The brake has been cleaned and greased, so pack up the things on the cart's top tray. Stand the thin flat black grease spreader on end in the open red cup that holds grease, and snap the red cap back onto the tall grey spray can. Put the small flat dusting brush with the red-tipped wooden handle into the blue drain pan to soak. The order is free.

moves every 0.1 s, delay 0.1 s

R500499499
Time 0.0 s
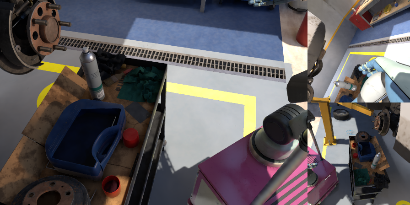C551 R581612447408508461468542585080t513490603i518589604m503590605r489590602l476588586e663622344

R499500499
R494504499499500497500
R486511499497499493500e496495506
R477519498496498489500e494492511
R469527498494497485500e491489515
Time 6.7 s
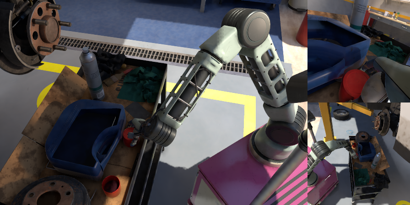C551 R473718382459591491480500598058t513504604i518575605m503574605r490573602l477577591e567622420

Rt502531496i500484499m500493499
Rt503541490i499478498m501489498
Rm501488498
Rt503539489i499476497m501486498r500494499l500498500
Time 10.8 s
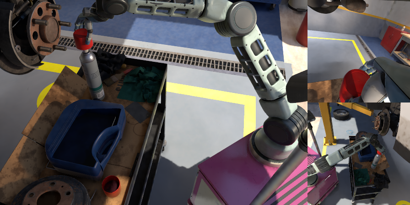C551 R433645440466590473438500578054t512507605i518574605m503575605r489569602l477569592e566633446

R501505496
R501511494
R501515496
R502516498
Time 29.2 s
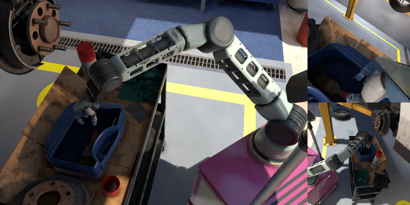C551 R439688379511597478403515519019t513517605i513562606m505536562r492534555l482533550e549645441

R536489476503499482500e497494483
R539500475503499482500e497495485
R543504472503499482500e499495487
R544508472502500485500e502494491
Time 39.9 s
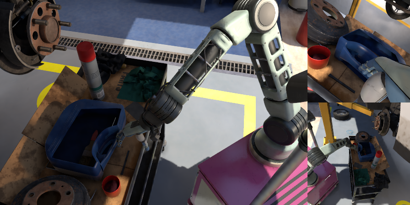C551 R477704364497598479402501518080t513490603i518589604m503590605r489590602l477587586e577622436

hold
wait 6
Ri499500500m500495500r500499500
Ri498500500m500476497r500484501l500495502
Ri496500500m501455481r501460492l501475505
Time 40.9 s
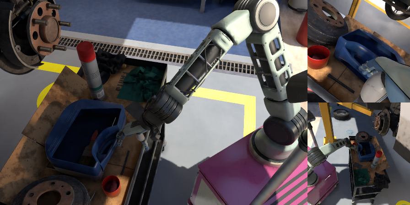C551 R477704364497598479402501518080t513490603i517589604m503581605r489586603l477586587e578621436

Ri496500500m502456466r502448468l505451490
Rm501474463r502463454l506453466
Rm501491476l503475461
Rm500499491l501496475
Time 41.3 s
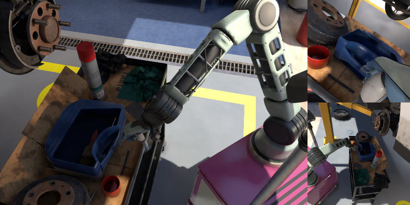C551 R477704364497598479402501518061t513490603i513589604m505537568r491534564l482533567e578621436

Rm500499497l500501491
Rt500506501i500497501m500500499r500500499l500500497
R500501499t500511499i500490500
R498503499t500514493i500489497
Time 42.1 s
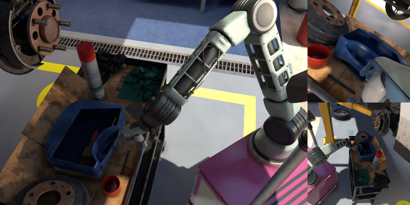C551 R476706364497598479402501518030t513510592i513569593m505537563r492533556l482532551e576622436

R498503499t501511499i501489499e495504503
R498503499t501510500i501489500
R498504499500499501500i501495500
R498504499i501496500
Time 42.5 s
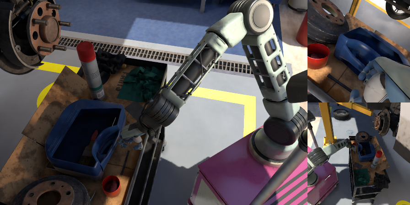C551 R474708363497598479402501518011t514523591i514556592m505537563r492533556l482532551e574623436

R498504500t500496499r500500499
R497504499t500501497i501490496m500500498r500500498l501501498
R497504499t500501500i499499500m501500500r500501500l501500500
R498503499t501506498i501494498m500500499r500500499l500500499
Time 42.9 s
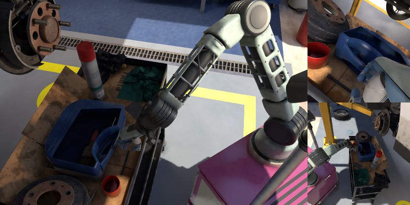C551 R473711363496598479402500517007t514524589i515550590m505537562r492534555l482533549e572624436

R498503499t500500501i499504502m500500501r500500501l500500501
R498503499
R498504499
R498504499
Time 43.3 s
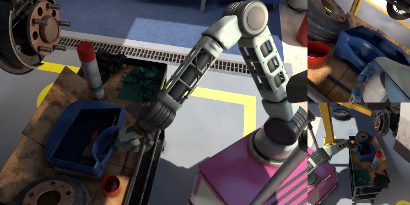C551 R472712363496598479402500517007t514525590i515553591m505537562r492534556l482533550e570625436

R498503499
R498503499
R498504499
R498504499
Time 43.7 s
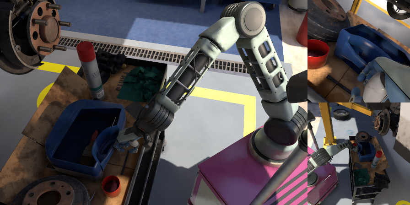C551 R471714363496598479402500517008t514525590i515553592m505537562r492534556l482533550e569626436

R499507500
R500511500
R500513499
R500514500e492506501
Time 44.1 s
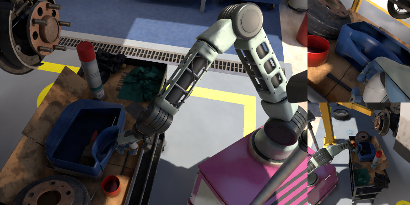C551 R470719363496598479402500517007t514525590i515553592m505537562r492534556l482533550e566628435

R499513500i500501500e491507502
R499511500e492506501
R498509500
R497507500
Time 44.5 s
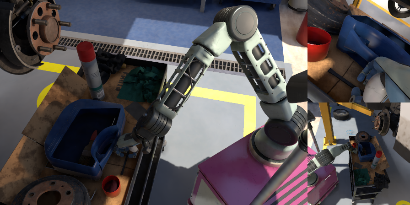C551 R469724363496598479402500517008t514525590i515554592m505537562r492534556l482533550e563630436

R498504500
R500503500
hold
hold
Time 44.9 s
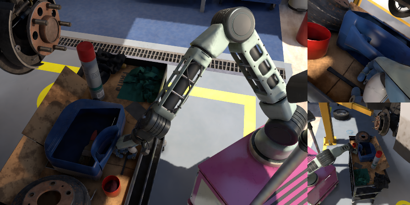C551 R468726363496598479402500517008t514525590i515554592m505537562r492534556l482533550e562631436

hold
hold
hold
R500500499t500505500i500495500
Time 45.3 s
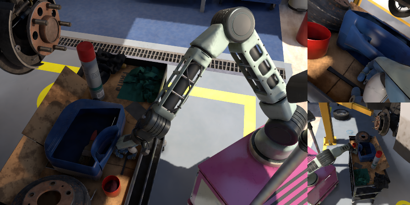C551 R468726363496598479402500517008t514525590i515554592m505537562r492534556l482533550e562631436

hold
R501499500i501495500
Ri501495500
Ri500495500
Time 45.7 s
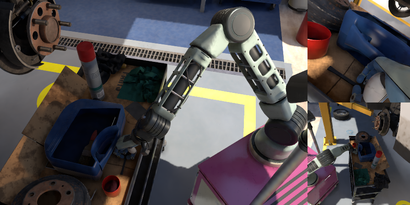C551 R468727363496598479402500517001t514529590i515549592m505537562r492534556l482533550e561631436

Rt500502500i500495500
Rt500503500i500496499
Rt501501499i501498498r500500499l500500499
Rt501504497i501496497m500500497r500500497l500500498
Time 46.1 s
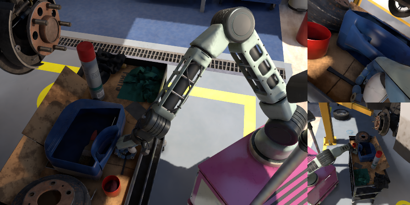C551 R468726363496598479402500517000t514530591i515546593m505537562r492534556l482533550e561631436

R501500499
Rt501505497i501495498r500500497l501500498
Rm500500497l501500498
Rr500500498
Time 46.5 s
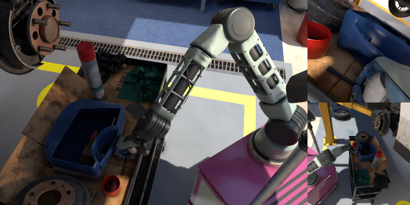C551 R468727363496598479402500517000t515529590i516545592m505537559r492534552l482533548e561631436

Rt500505498m500500497r500500498l500500498
R500500499
Rm500500498r500501498l500500498
hold
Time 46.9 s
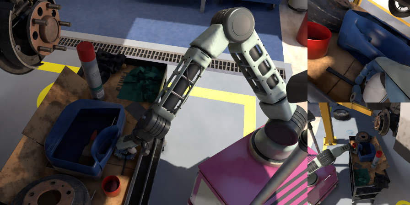C551 R468727363496598479402500517000t515529590i516545592m505537556r492533550l482533546e561631436

hold
R501499500
R501500500i500496498m500501499r500501499l500501499
hold
hold
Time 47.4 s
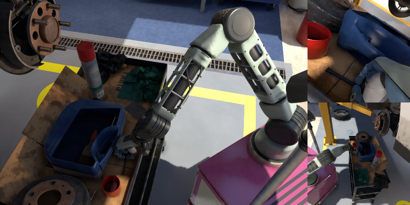C551 R468727363496598479402500517000t515529590i516545592m505537555r492535549l482533544e561631436

R502497499
R502495499
R503492499
R503490499
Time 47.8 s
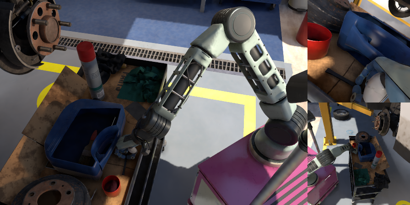C551 R469726363497598479402500517000t514529591i516545592m505538554r492535548l482534544e562631435

R504488499
R504485498
R503478498
R501471499
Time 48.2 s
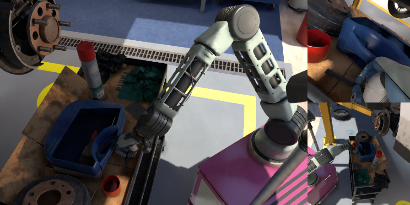C551 R470720363496598479402500517000t514529591i516545592m505538554r492535548l482534544e566627435

R501465500e513493502
R501464498502499501500e512494503
R499465495505496502500
R497469491508494503500
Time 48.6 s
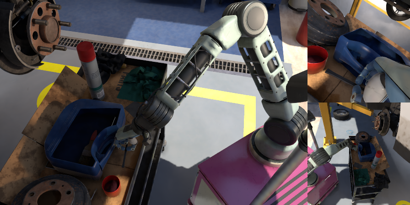C551 R470707363496598480401499517000t514529591i516545592m505538554r492535548l482534544e571625435

R496476488511492504500
R496482485513490504500
R496486485514489504500
R496488486514489505500
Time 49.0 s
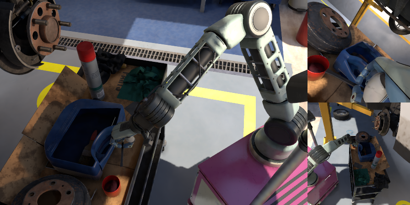C551 R468697358492600495400493505000t514529591i516545592m505538554r492535548l482534544e571623431

R496489486514490505500
R496490486514490505500e493501488
R496490485515489505500
R496492486514489505500
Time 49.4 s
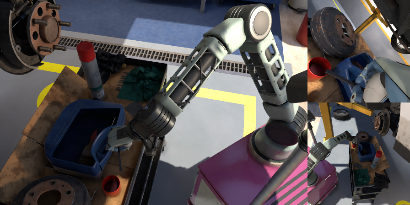C551 R466692353485598514402487486000t514529591i516545592m505538554r492535548l482534544e569622425

R497494485514489505500
R497496487514490505500
R497497486514490505500
R497499486513489505500
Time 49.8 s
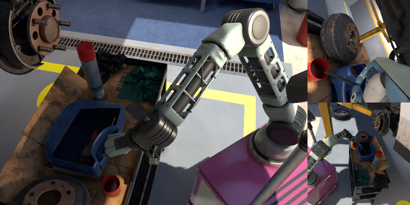C551 R463690347473590533407485466000t514529591i516545592m505538554r492535548l482534544e566622418

R497502485514489504500
R497504486514490504500e490505491
R497504486514490505500
R498504487514489505500
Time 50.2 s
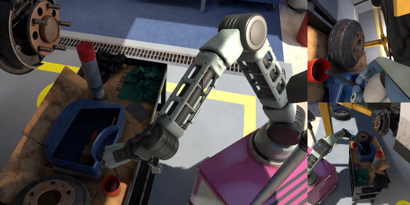C551 R461691342463582544414488451000t514529591i516545592m505538554r492535548l482534544e563624414

R498505486514489505500
R498505487513490505500
R498504488512490504500
R499503490511491503500
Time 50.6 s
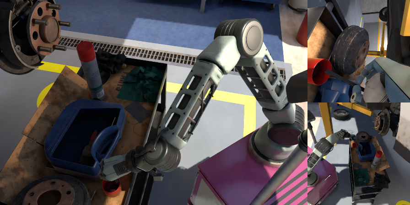C551 R459693337450568553424494436000t514529591i516545592m505538554r492535548l482534544e560625410

R499503492508494503500
R500502494506496503500
hold
R501499499501499500500
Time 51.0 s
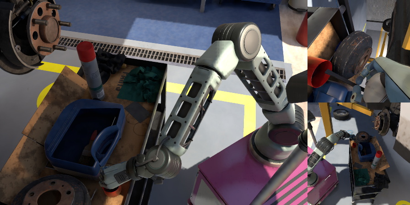C551 R458694333441558556431500428000t514529591i516545592m505538554r492535548l482534544e558626407

hold
Rt502505498l500501500
R500498500500500501500
R500499501502500503500
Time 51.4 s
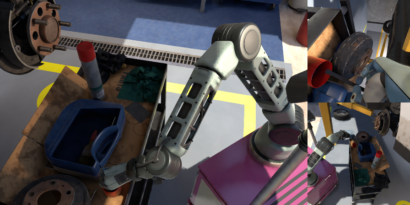C551 R458694333441558556431500427000t514529591i516545592m505538554r492535548l482534544e558626407

R501500501504500506500
R501500502506500509500
R500501502507501511500
R499508501506501509500
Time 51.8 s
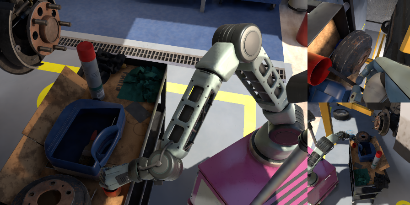C551 R458694334437550559431499427000t515529591i516545592m505538554r492535548l482535544e558626405

R499515502504500506500e487509499
R499519503
R497519504501500502500
R497515503
